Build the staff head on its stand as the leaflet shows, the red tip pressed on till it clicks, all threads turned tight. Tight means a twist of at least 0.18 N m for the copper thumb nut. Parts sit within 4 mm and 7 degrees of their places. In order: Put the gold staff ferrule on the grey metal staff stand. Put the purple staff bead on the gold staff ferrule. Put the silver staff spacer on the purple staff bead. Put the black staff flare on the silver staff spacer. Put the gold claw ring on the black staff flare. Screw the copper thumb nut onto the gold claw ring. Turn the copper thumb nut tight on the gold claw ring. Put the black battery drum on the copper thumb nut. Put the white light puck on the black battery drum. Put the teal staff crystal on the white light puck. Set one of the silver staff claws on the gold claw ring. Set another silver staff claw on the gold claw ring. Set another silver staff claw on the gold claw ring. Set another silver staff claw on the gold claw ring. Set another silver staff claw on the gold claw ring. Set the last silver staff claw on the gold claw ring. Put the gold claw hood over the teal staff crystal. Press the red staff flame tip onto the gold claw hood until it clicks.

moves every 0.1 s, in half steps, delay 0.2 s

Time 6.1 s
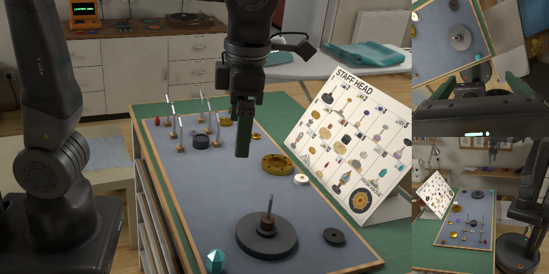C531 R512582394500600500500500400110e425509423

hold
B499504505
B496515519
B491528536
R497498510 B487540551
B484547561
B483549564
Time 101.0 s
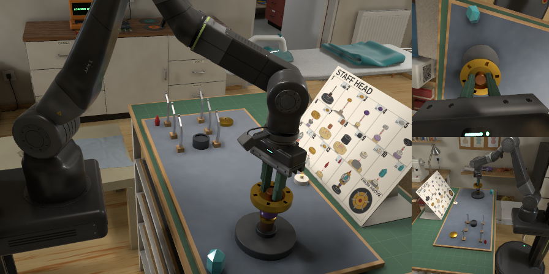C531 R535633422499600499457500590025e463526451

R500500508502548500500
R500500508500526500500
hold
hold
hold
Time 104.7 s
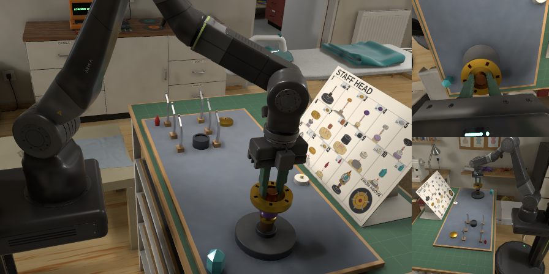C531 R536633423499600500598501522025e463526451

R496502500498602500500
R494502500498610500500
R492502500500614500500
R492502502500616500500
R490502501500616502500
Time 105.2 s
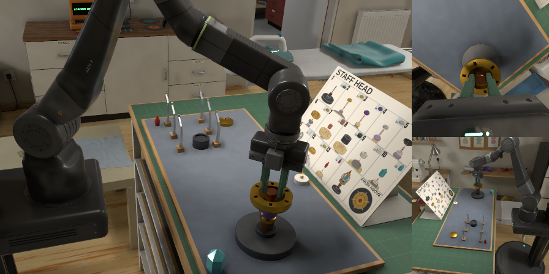C531 R536633423500600500581500442025e463525451

R490502501500616502500
R490502503500616502500
R488502503500614504500
R488502505500614504500
R488502505500616504500
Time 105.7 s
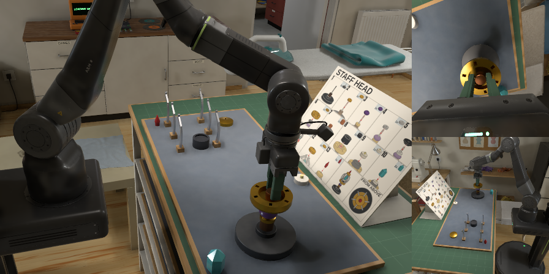C531 R537633422501600500491500400025e462525451

R490502507502616502500
R490502507502614502500
R489502509502614502500
R491502510502614502500
R491502512502602502500
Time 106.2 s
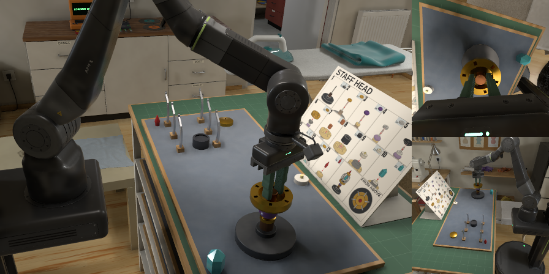C531 R536633422501600499410500457025e462525451

R493502512502590502500
R495502512502580502500
R495502512504572500500
R495502512504564500500
R497500510502558500500
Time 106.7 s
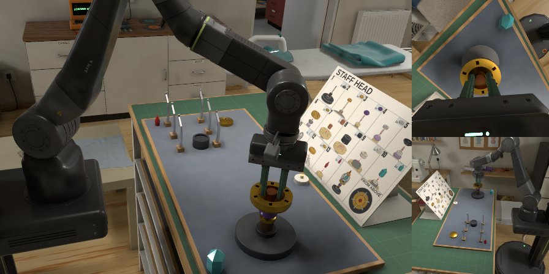C531 R536633422500600499408500539025e462525451

R497500510502550500500
R497500510502544500500
R499500510502538500500
R499500510502530500500
R499500510502518498500
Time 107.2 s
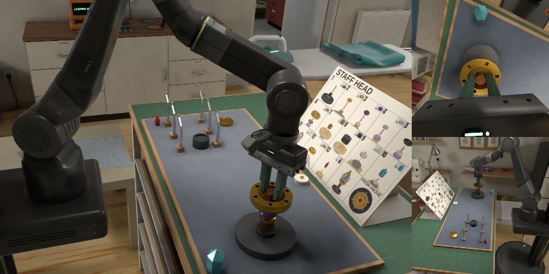C531 R535634422499600499435500576025e463526451

hold
hold
R498498502500500500500
hold
hold
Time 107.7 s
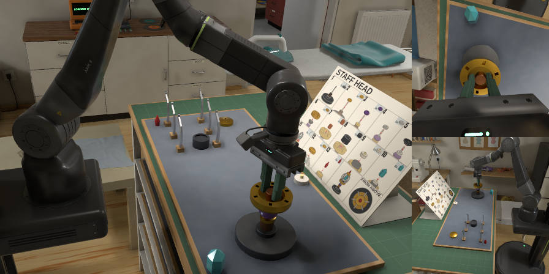C531 R535634422499600499443500582025e462525451

hold
R498498502
hold
hold
hold
R498498500500500500510
R498498500500500500507
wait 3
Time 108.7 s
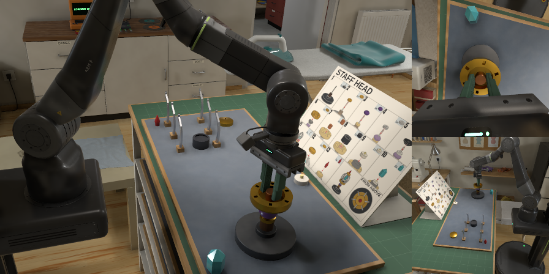C531 R535634422499600499442500582032e463526451

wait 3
R498480508502504498500
R495462516
R486452533500498500500
R481460551500494500540
R472482573500492500540
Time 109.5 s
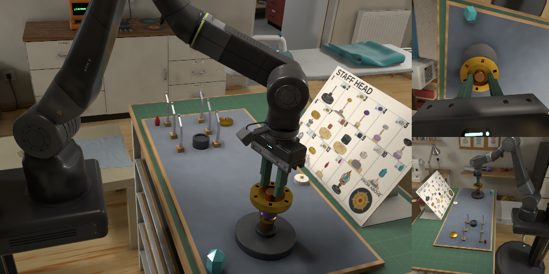C531 R535629424500600500444500583032e459523452

R463504586500490500540
R459520596500488500540
R461528596502488500536
R461530596502488500500
R461530596500488500500
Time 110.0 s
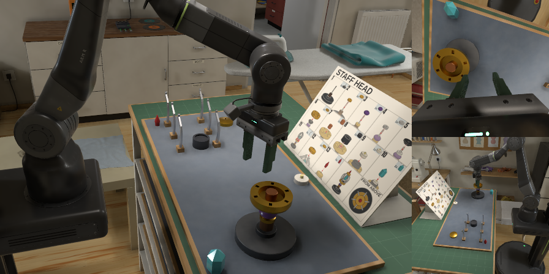C531 R527628445500600500436500577072e451519461

R459528596500488500500
R459528596502490500500
R459530596502490500500
R461530596502488500500
R461530594500488500500
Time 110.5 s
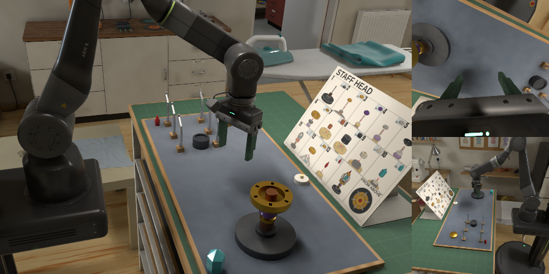C531 R517636471500600500429500570078e447518471

R461530594500488500500
R461530594502488500500
R461528594502490500500
R461530594502490500500
R461530594502488500500
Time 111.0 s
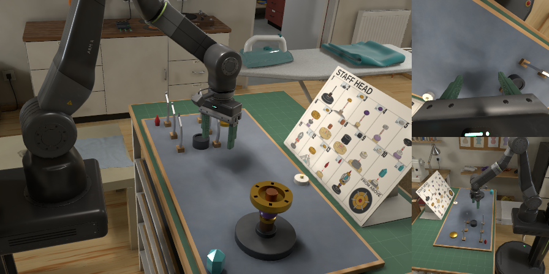C531 R507645497500600500421500562078e445519483

R463530590502488500500
R468530582502490500500
R477526559502494500500
R484520535502496500500
R491510516
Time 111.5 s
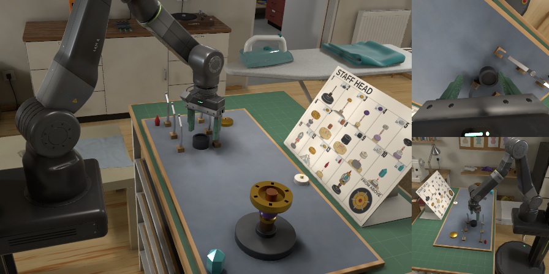C531 R499652519500600500416500554078e445522494

R496504504
R500500498500500500500
hold
R500500498
R500512496
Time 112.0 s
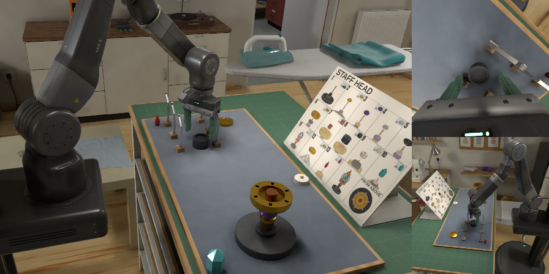C531 R497655524500600500415500553078e446524498

R500524494
R500528492
R500524494
R500514496
hold
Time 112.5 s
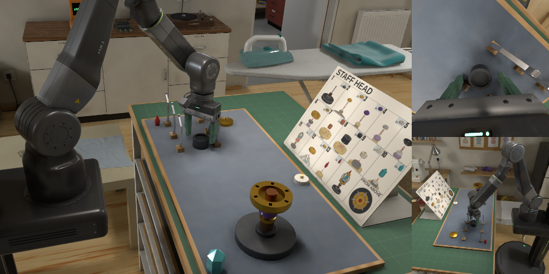C531 R497660523499600500415500553078e449527500

hold
R498498498500500498460
R498498498500500500460
R498498498500500500460
hold
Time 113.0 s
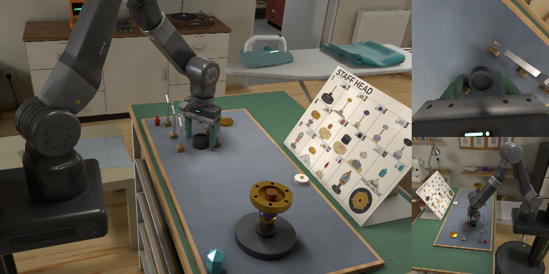C531 R498662523500600500415500553078e450527500

hold
R498498500500500500460
R498498500500500500490
R498498498500500500490
R498498498500500500490
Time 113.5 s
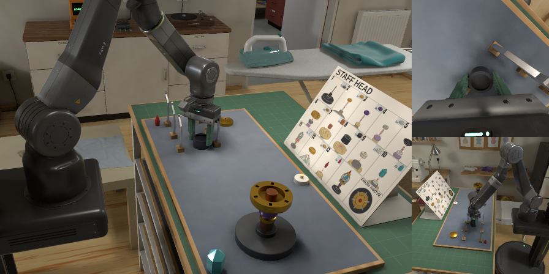C531 R498662523500600500415500553053e450527500

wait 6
R500500496
hold
hold
hold
R500478498
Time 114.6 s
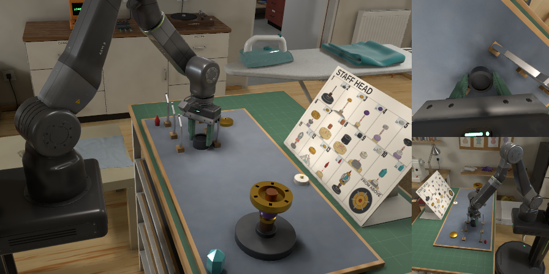C531 R498662523500600500415500553053e450527500

R500454498
R498426500
R498406498
R501396490
R507396478
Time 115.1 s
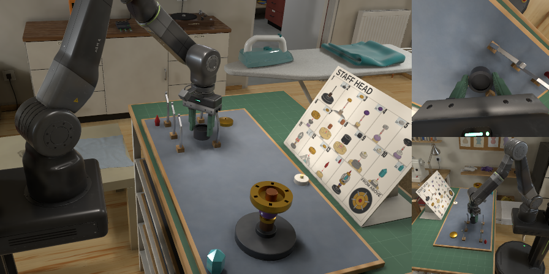C531 R498647523500600500415500553053e442521493

R516412455
R526434431
R533462412
R537480400
R540490396
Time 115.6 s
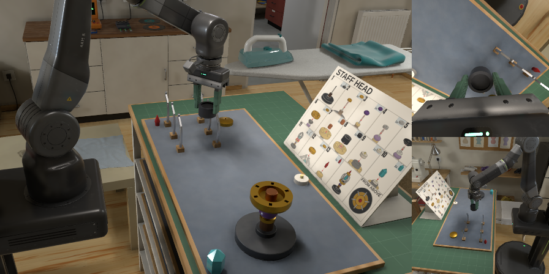C531 R503627509500600500415500553053e434514480

R538494396
R538496396
R540496396
R540494396
R540494396
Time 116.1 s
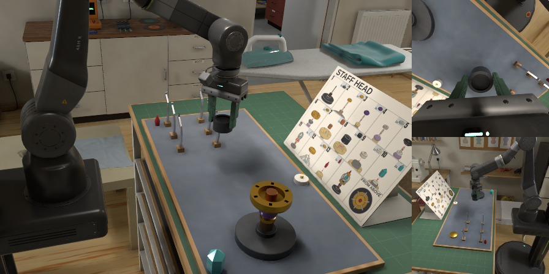C531 R512626484500600500415499553053e436514473

R540496396
R540496396
R540494396
R538494396
R538496396
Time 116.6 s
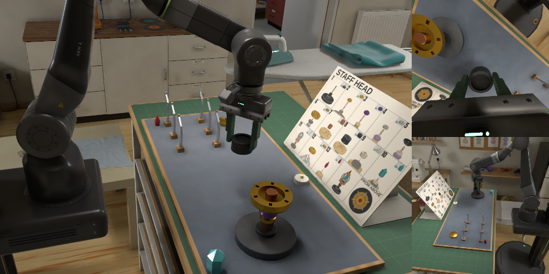C531 R524624453500600500415499553053e446517463

R537496398
R537498402
R533500412
R524506433
R514510459
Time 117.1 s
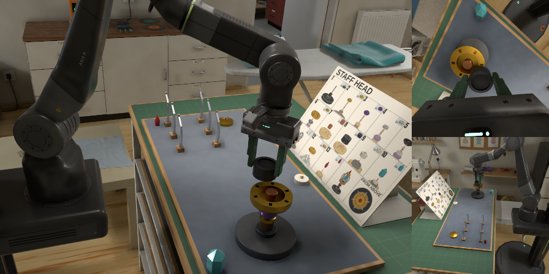C531 R534624426500600500415499553053e456522453

R505506482
hold
hold
hold
hold
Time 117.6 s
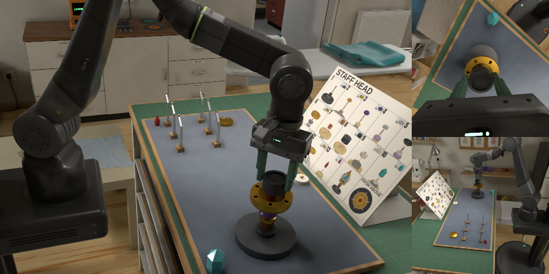C531 R536625421500600500415500553053e459524451

hold
hold
R496498504
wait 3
R496500500
R494504500
R494506500
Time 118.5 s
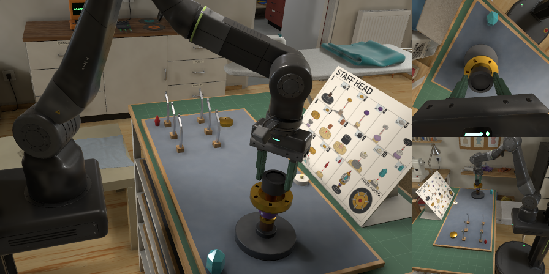C531 R536625421500600500415500553053e459524451

R494508500
R496508502
R498508502
R498508502
R496508500
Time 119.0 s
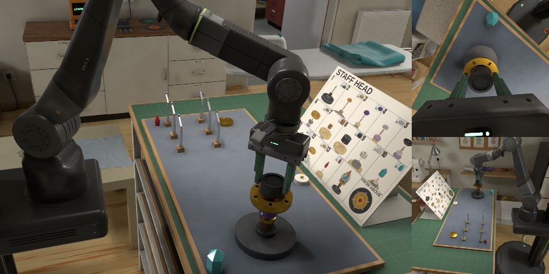C531 R535628421500600500415500553053e460524451

R496506500
R498506502
R498504502
R498502502
hold
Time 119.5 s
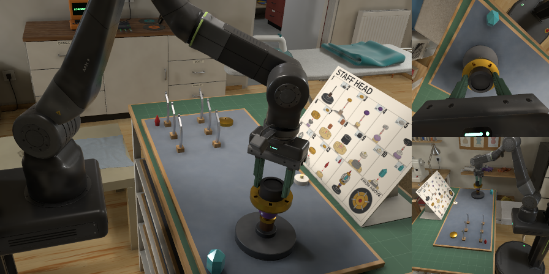C531 R535630421500600500415500553053e461525450

hold
hold
R498504500
R498510500500500498513
hold
R496502502
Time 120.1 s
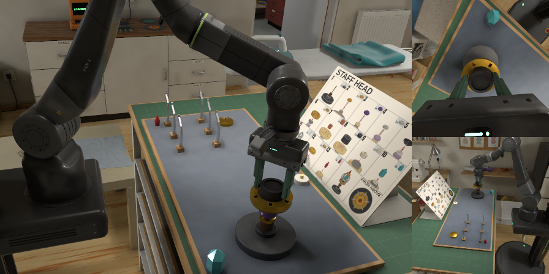C531 R535631421500600500415500553053e461525450

hold
hold
hold
R500478504
R502460508
R509456524500498500500
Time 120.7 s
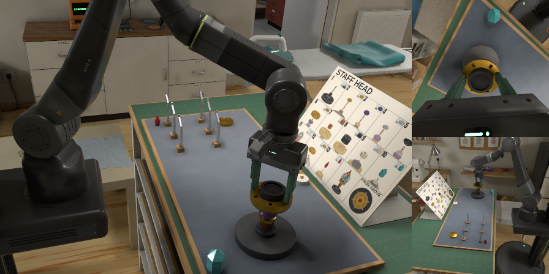C531 R535632421500600500415500553066e461525450

R520466541
R533492562500498500500
R542518576500498500500
R548536585500498500500
R548542587500496500500
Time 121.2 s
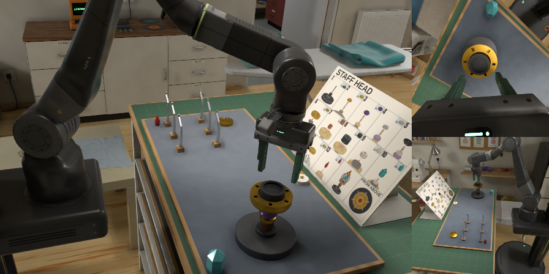C531 R541625431500600500414500551066e463525456

R546544585
R546544585
R546544585500496498500
R546544585
R546544583502496500500
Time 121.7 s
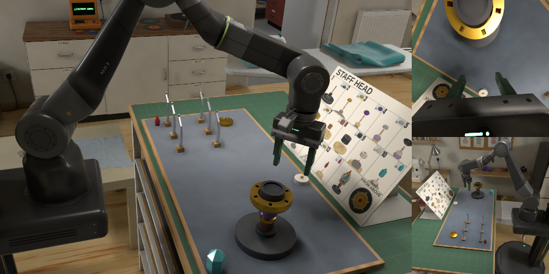C531 R555637454500600499413500549066e475535466

R546546583
R542550574
R535552564500498498500
R522548541
R511536523
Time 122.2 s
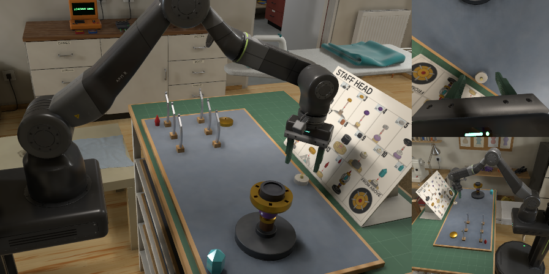C531 R567650475499600500412500547066e487548477

R502518508
hold
R498498498
hold
hold
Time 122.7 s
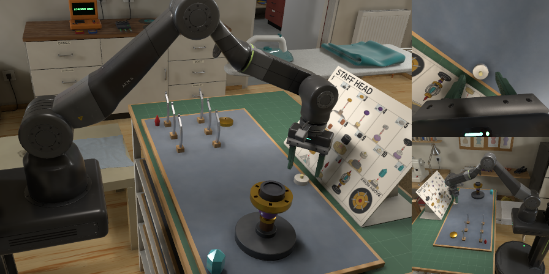C531 R570657479500600500411500546066e489551478

hold
hold
R498498498
hold
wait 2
R496514500
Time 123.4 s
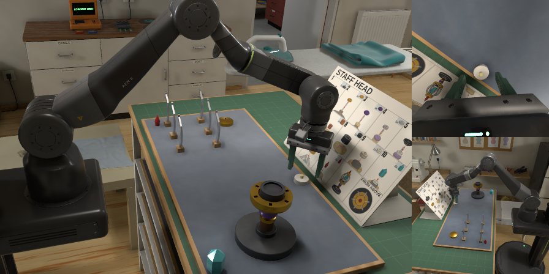C531 R570657479500600500411500547066e489551478

R496528500
R496534500
R496526500
R494516500
hold
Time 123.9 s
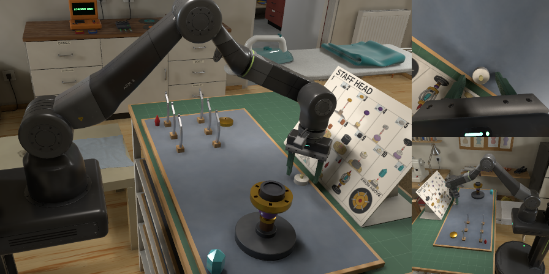C531 R569663479500600500411500547066e491553479

hold
R500496500500500500460
R500498500500500500460
R498498500500500500460
hold
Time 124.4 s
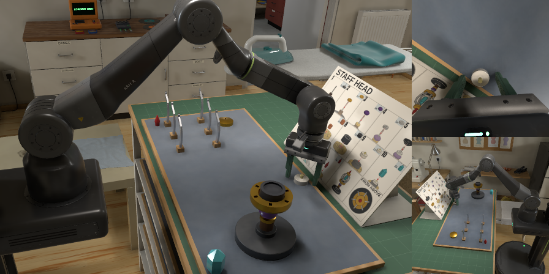C531 R569664479500600500411500547066e492554479

R498498500500500500460
R498498500500500500462
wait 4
R498478500
R498454498
R493426490
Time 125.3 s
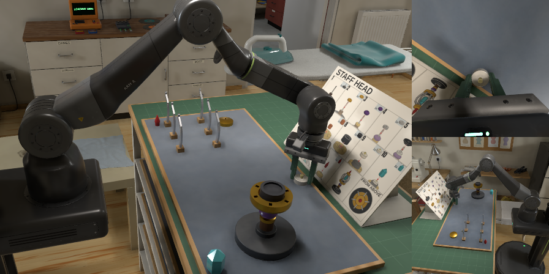C531 R569664479500600500411500546037e491553479

R485410477
R474408459
R463418440
R454434423
R450448415
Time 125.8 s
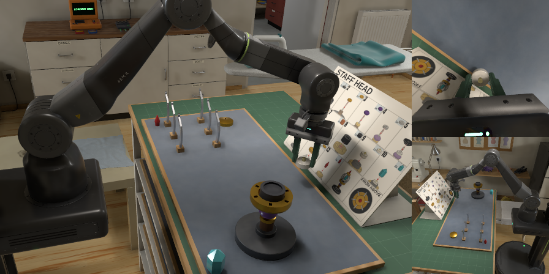C531 R565643472500600500411500546037e481541473

R449454411
R447456409
R447456409
R447456411
R447456411
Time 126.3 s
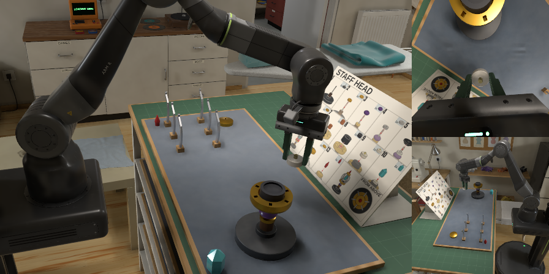C531 R552630449500600500411500546037e468529461

R447460411
R452476419
R460494432
R472514456
R485524479
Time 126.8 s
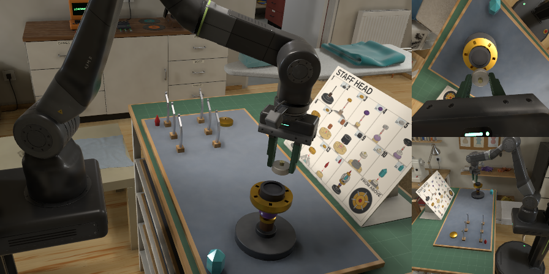C531 R540621428500600500411500546037e460523454

R492520494
hold
hold
hold
hold
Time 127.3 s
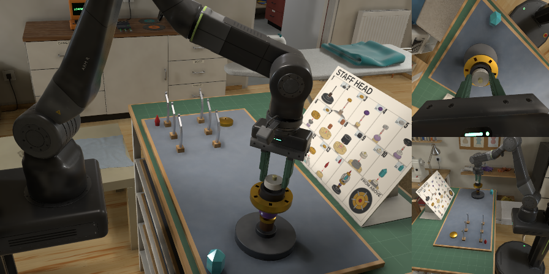C531 R536625422500600500411500546037e459524451

hold
R498498502
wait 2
R498500502
R498502502
R498506502
R498508502
R498508502
R496506502
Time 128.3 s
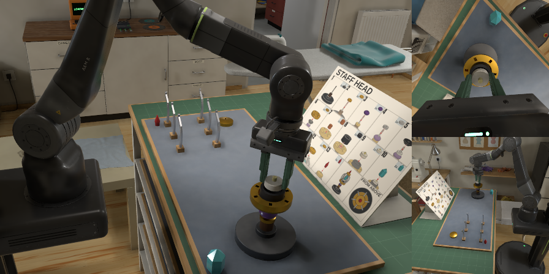C531 R536627422500600500411500546037e460524451

R496506500
R496508500
R498498500500500500500
R498498502
hold
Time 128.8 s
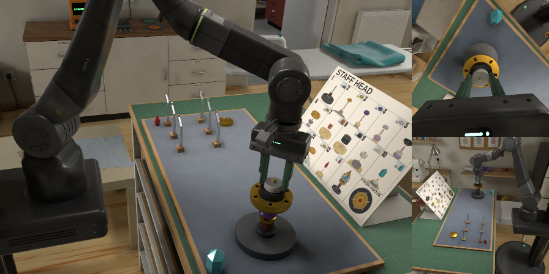C531 R536627422501600500411500546037e460524451

hold
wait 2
R496496502
R496494502
hold
hold
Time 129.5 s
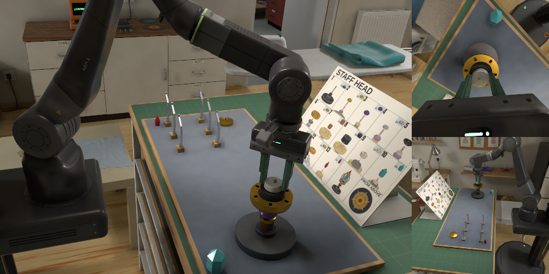C531 R536627422500600500411500546037e460524451

R498498500
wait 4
R496498500
hold
hold
hold
R498500500
R498504500
R498508500
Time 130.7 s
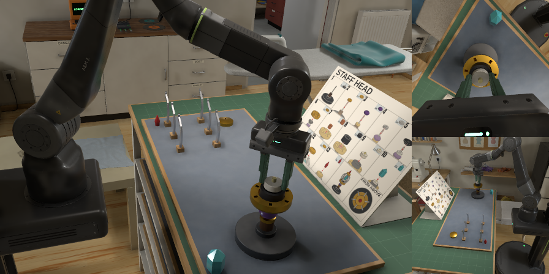C531 R536627422500600500411500546037e460524451

R496510502
R496506502
R496502502
hold
R498498502
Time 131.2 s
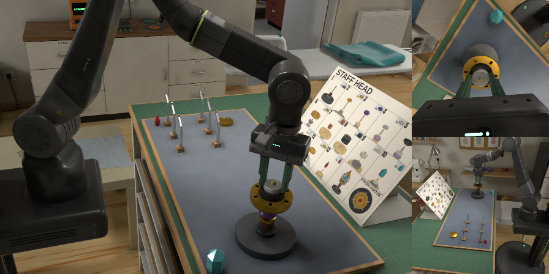C531 R536629422500600500411500546037e461524451

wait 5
R496498500500500500515
hold
hold
R498498502
hold
hold
hold
hold
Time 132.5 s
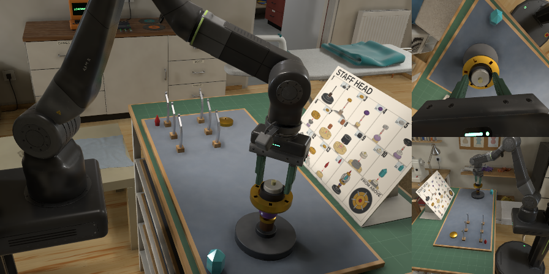C531 R536629422500600500411500546052e461524451

R496480500500498500500
R492460496500492500500
R479452485500480500500
R463460474500464500510
R446484457500446500500
R433512446500430500500
R425530440500422500500
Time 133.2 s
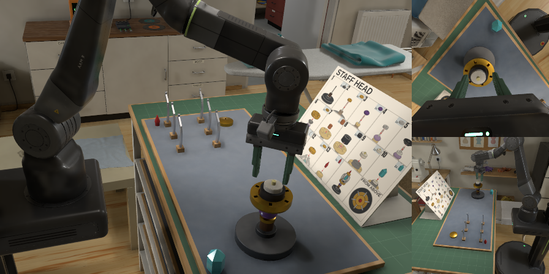C531 R531620418500600500404500528052e453520449

R423538438500420500500
R429552442498426500500
R439566451498436500500
R458580468498454502500
R473584481500472502500
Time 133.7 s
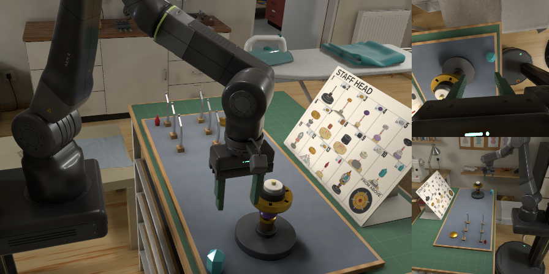C531 R512631402501600500408501460062e448519443

R488568493500488500500
R494546498
R496522502
R498506502
hold
